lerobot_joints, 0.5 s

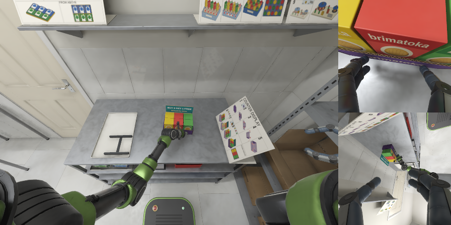R joints 81 29 123 85 -109 -159, 310 -514 1339, 46 62 -63, -89 39 -26, 60, tips 0 -39 145, 12 38 147, -12 38 147. L joints -28 14 71 33 -45 91, 611 -73 882, 53 -1 -85, -1 -100 0, 109, tips 0 64 146, 12 -63 147, -12 -62 147. Torso joints 748. Base. Head 0 50. Camera 109 -3 1749, 64 0 -77, 0 -100 0
{"right_j1.pos": 81.0, "right_j2.pos": 28.7, "right_j3.pos": 123.2, "right_j4.pos": 85.2, "right_j5.pos": -108.8, "right_j6.pos": -159.3, "right_grip.pos": 47, "right_thumb_x.pos": 0.0, "right_thumb_y.pos": -39.0, "right_thumb_z.pos": 145.4, "right_index_x.pos": 11.5, "right_index_y.pos": 37.8, "right_index_z.pos": 146.7, "right_middle_x.pos": -11.5, "right_middle_y.pos": 37.7, "right_middle_z.pos": 146.9, "left_j1.pos": -28.1, "left_j2.pos": 14.3, "left_j3.pos": 71.3, "left_j4.pos": 32.7, "left_j5.pos": -45.2, "left_j6.pos": 90.6, "left_grip.pos": 87, "left_thumb_x.pos": 0.0, "left_thumb_y.pos": 64.4, "left_thumb_z.pos": 145.9, "left_index_x.pos": 11.5, "left_index_y.pos": -62.6, "left_index_z.pos": 146.9, "left_middle_x.pos": -11.5, "left_middle_y.pos": -61.5, "left_middle_z.pos": 146.7, "t1.pos": 747.8, "forward.pos": 0.0, "left.pos": 0.0, "turn_left.pos": 0.0, "pan.pos": 0.0, "tilt.pos": 50.4}

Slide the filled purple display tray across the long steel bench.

{"right_j1.pos": 81.0, "right_j2.pos": 28.7, "right_j3.pos": 123.2, "right_j4.pos": 85.3, "right_j5.pos": -108.8, "right_j6.pos": -159.3, "right_grip.pos": 48, "right_thumb_x.pos": 0.0, "right_thumb_y.pos": -38.8, "right_thumb_z.pos": 145.2, "right_index_x.pos": 11.5, "right_index_y.pos": 38.2, "right_index_z.pos": 146.8, "right_middle_x.pos": -11.5, "right_middle_y.pos": 38.0, "right_middle_z.pos": 146.9, "left_j1.pos": -24.8, "left_j2.pos": 26.3, "left_j3.pos": 53.6, "left_j4.pos": 38.3, "left_j5.pos": -42.2, "left_j6.pos": 82.4, "left_grip.pos": 82, "left_thumb_x.pos": 0.0, "left_thumb_y.pos": 59.7, "left_thumb_z.pos": 146.5, "left_index_x.pos": 11.5, "left_index_y.pos": -59.3, "left_index_z.pos": 147.2, "left_middle_x.pos": -11.5, "left_middle_y.pos": -59.4, "left_middle_z.pos": 147.9, "t1.pos": 747.8, "forward.pos": 0.1, "left.pos": 0.1, "turn_left.pos": 0.0, "pan.pos": -0.1, "tilt.pos": 50.4}
